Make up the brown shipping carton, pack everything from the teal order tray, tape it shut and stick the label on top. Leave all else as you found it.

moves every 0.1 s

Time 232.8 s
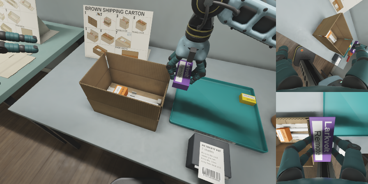C551 R534575331501600500594499466043t519471630i519530631m481530631r481471631e600539292 L424553313547582533578444528112t519587618i519414619m481412618r481588618e372551237 E500552

R406490510
R407492510
R412501509
R422510508501499501500
R446512505
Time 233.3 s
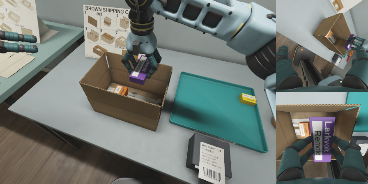C551 R500574335501600499594498466043t519471630i519530631m481530631r481471631e570535303 L425553313547582533578444528112t519587618i519414619m481412618r481588618e372551237 E500552

hold
hold
hold
R500500500
hold
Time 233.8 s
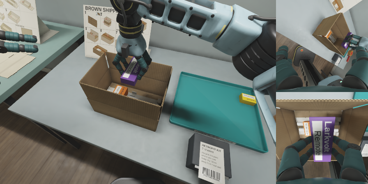C551 R495576336500600500594500467043t519471630i519530631m481530631r481471631e563535304 L425553313547582533578444528112t519587618i519414619m481412618r481588618e372551237 E500552

hold
R500518499
R500537499
R500553498
R500558498
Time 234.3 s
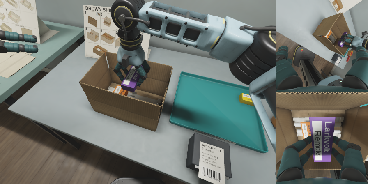C551 R495587336501600500594499467043t519471630i519530631m481530631r481471631e564539305 L425553313547582533578444528112t519587618i519414619m481412618r481588618e372551237 E500552

R501559497
R501559497
R501559497
R500558497
R501552498
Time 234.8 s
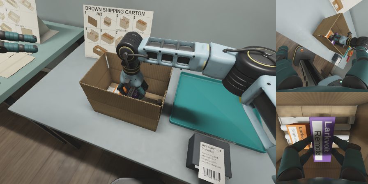C551 R495610336501600500594499467043t519471630i519530631m481530631r481471631e565550306 L425553313547582533578444528112t519587618i519414619m481412618r481588618e372551237 E500552

R501544498
R501534498
R501526498t500515496i500475492m500475492r500525492
R501517499t500505499i500491498m500491498r500509498
Rt500499500i500501500m500501500r500499500
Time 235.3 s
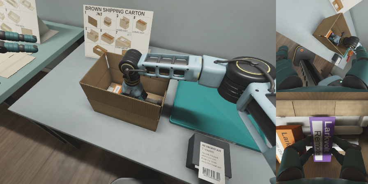C551 R495622335500600500594500467045t519471630i519531631m481531631r481470631e564557306 L425553313547582533578444528112t519587618i519414619m481412618r481588618e372551237 E500552

Rt500497500i500503500m500503500r500497500
Rt500495500i500504500m500504500r500495500
Rt500494500i500505500m500505500r500494500
Rt500494501i500504500r500494500
Rt500497501i500502500m500502500r500497500
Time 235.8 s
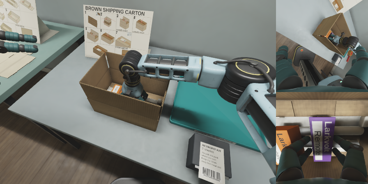C551 R495623336500600500594500467058t519463631i519537631m481537631r481464631e564557306 L425553313547582533578444528112t519587618i519414619m481412618r481588618e372551237 E500552

R501497499
R500486499t500501500
R501471499
R501449499
R501430499
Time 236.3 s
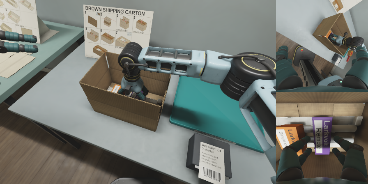C551 R495613335500600500594500467057t519464631i519537631m481537631r481463631e565554306 L425553313547582533578444528112t519587618i519414619m481412618r481588618e372551237 E500552

R501415499
R502407499
R507405500500502500500
R517409500499505500500t500499500
R542431502499513500500
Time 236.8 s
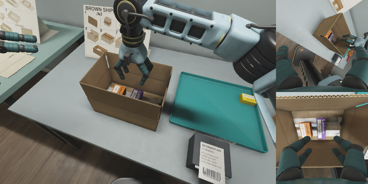C551 R497579336500600501593500464058t519463631i519537631m481537631r481463631e566539305 L425553313547582533578444528112t519587618i519414619m481412618r481588618e372551237 E500552

R567456503499522500500m500501500r500499500
R587479505500528500500
R596492505500531499500
R599500505499532499500e570505470
R599506505499533499500e566508465
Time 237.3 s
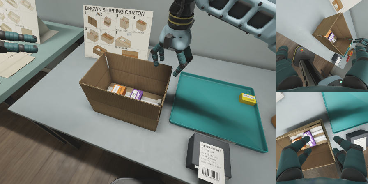C551 R530571338499600501574501433058t519463631i519537631m481537631r481463631e589536298 L425553313547582533578444528112t519587618i519414619m481412618r481588618e372551237 E500552

R598514505499532499500e561510461
R598521504499532500500
R597528504499531500500
R596532504500532500500
R595534504500531499500
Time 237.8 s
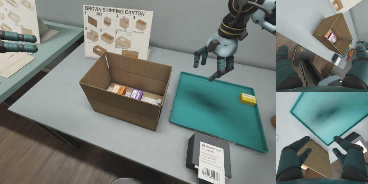C551 R567580341499600501539501408058t519463631i519537631m481538631r481463631e610541282 L424553313547582533578444528112t519587618i519414619m481412618r481588618e372551237 E500552

R595535504500531499500
R594535504500531499500
R595536504500531499500
R595536505500531499500
R594536504500531499500
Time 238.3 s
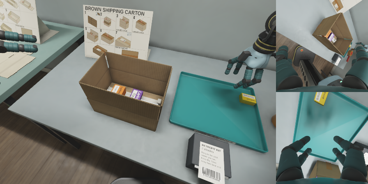C551 R602593343498600500499500400058t519463631i519537631m481538631r481463631e619547269 L424553313547582533578444528112t519587618i519414619m481412618r481588618e372551238 E500552

R593535504500530498500e503507493
R588533503500529498500e500505500
R575528502500524498500
R558521501500519498500
R537513500
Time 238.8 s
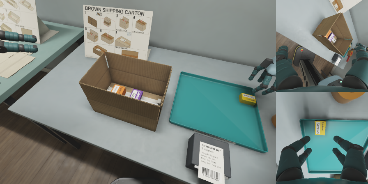C551 R632605345499600500467499406058t519463631i519537631m481538631r481463631e619550269 L424553313547582533578444528112t519587618i519414619m481412618r481588618e372551237 E500552

hold
hold
hold
R501500499
hold
R500502499
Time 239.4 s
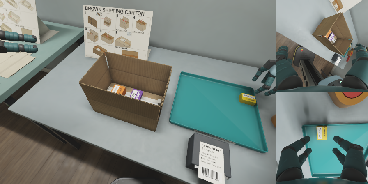C551 R635606345500600500464500407058t519463631i519537631m481538631r481463631e619550270 L424553313547582533578444528112t519587618i519414619m481412618r481588618e372551238 E500552

R500509499500501500500
R500520499
R500534500
R500545500
R500547500
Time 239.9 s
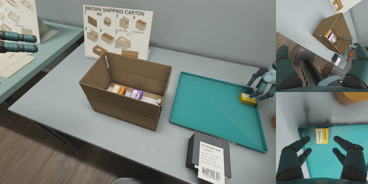C551 R635617345500600499463499407058t519463631i519537631m481538631r481463631e619553271 L424553313547582533578444528112t519587618i519414619m481412618r481588618e372551238 E500552

R500543499
R500535499
R500528499
R500518499
Rt500505500i500495500m500495500r500505500
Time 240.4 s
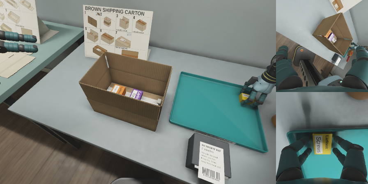C551 R635629345500600500463500407058t519463631i519537631m481538631r481463631e617557273 L424553313547582533578444528112t519587618i519414619m481412618r481588618e372551238 E500552

hold
Rt500505500i500495500m500495500r500505500
Rt500505500i500495500m500495500r500505500
Rt500505500i500495500m500495500r500505500
Rt500505500i500495500m500495500r500505500
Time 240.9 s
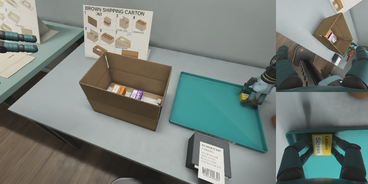C551 R635630345500600500463500407043t519471631i519530631m481530631r481470631e617557273 L424553313547582533578444528112t519587618i519414619m481412618r481588618e372551238 E500552

Rt500505500i500495500m500495500r500505500
Rt499500500i500500499m500499500r500502500
Rt500508498i500487497m500487497r500512497
Rt500516495i500474492m500475492r500524492
R499497499t500523492i500466487m500466487r500533487
R499485499
R497471499500499500500t500521493
R485456497500494500500m500467487
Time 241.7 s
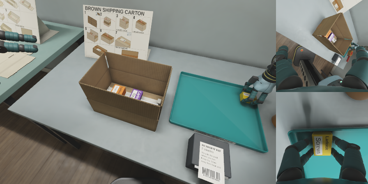C551 R635627345500600500463500407038t519473630i519528631m481528631r481473631e618556272 L424553313547582533578444528112t519587618i519414619m481412618r481588618e372551237 E500552

R469446495500488500500
R451441493500482500500
R437441492500477500500
R429442491500474500500e502484494
R426443491499472501500e499485501
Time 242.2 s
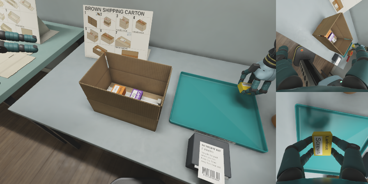C551 R617605344501600501485501401038t519473630i519528631m481528631r481473631e621550266 L424553313547582533578444528112t519587618i519414619m481412618r481588618e372551238 E500552

R424444490499471501500e496485507
R423446489499471501500e492486515
R420450489499470501500e488486521
R418454489499469500500e484485526
R415461489499468500500e480485530
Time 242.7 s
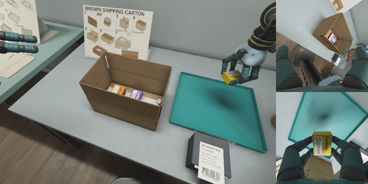C551 R587585340501600501524501403038t519473630i519528631m481528631r481473631e618545271 L424553313547582533578444528112t519587618i519414619m481412618r481588618e372551238 E500552

R412467488499467500500e475484534
R409474488499466501500
R408480488499466501500
R407485488499465501500
R406488487499465501500
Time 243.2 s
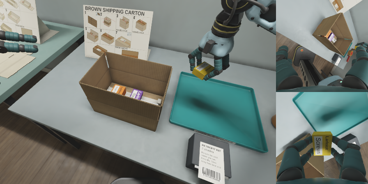C551 R553575336501600500564500423038t519473630i519528631m481528631r481473631e607539286 L424553313547582533578444528112t519587618i519414619m481412618r481588618e372551238 E500552

R406490487500465501500
R407493487500465501500
R415503488500468501500
R427513489500472501500
R450515492500481501500
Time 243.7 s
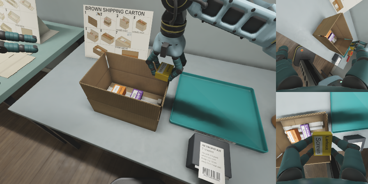C551 R519574332501600500591499458038t519473630i519528631m481528631r481473631e585536299 L425553313547582533578444528112t519587618i519414619m481412618r481588618e372551237 E500552

R472510495
hold
hold
hold
R500500499500500501500
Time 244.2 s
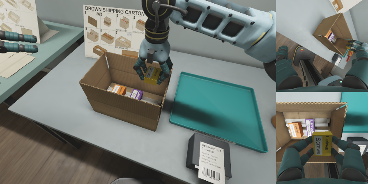C551 R512576331501600500594499466038t519473630i519528631m481528631r481473631e580537302 L425553313547582533578444528112t519587618i519414619m481412618r481588618e372551237 E500552

R500503499
R501518499e503505500
R501536499
R501550499
R501557498
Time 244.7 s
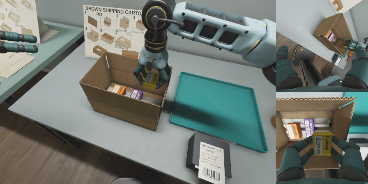C551 R512585332500600500594500466038t519473630i519528631m481528631r481473631e581541302 L425553313547582533578444528112t519587618i519414619m481412618r481588618e372551237 E500552

R501559498
R500559497
R500559497
R501557497
R501551498
